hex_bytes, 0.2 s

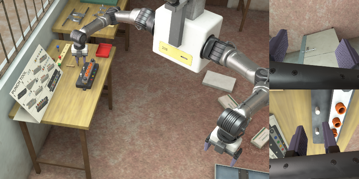R -304 1314 1605, 0 100 0, 100 0 1, 32. L 333 991 694, 0 100 0, 78 0 -62, 94. Base. Camera 1428, 2 70 72, 100 -2 0

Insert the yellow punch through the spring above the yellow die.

9E3710868800800800A8E800800800800800800000800800800
